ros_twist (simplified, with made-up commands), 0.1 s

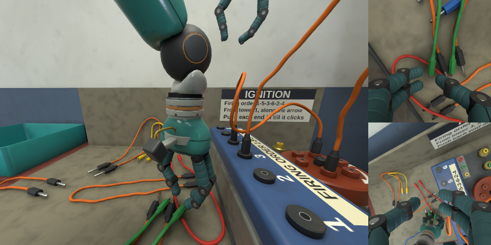R 539 -158 1215, 30 12 -95, -41 -88 -24, 26, tips 0 -22 145, 12 21 147, -12 21 147. L 395 -21 892, 1 2 -100, 59 81 2, 17, tips 0 17 145, 12 -17 146, -12 -17 146. Base. Head -4 13. Camera 201 -7 1074, 97 -7 -23, -7 -100 0

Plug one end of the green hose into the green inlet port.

right_twist: {linear: {x: 0.000, y: 0.000, z: 0.000}, angular: {x: 0.00, y: 0.00, z: 0.00}}
right_gripper: {position: 0.026}
right_thumb: {thumb_x: 0.000, thumb_y: 0.000, thumb_z: 0.000}
right_index: {index_x: 0.000, index_y: 0.000, index_z: 0.000}
right_middle: {middle_x: 0.000, middle_y: 0.000, middle_z: 0.000}
left_twist: {linear: {x: -0.005, y: 0.004, z: -0.096}, angular: {x: 0.00, y: 0.00, z: 0.00}}
left_gripper: {position: 0.020}
left_thumb: {thumb_x: 0.000, thumb_y: 0.000, thumb_z: 0.000}
left_index: {index_x: 0.000, index_y: -0.005, index_z: 0.013}
left_middle: {middle_x: 0.000, middle_y: 0.000, middle_z: 0.000}
cmd_vel: {linear: {x: 0.000, y: 0.000}, angular: {z: 0.00}}
head: {pan: 0.00, tilt: 0.00}
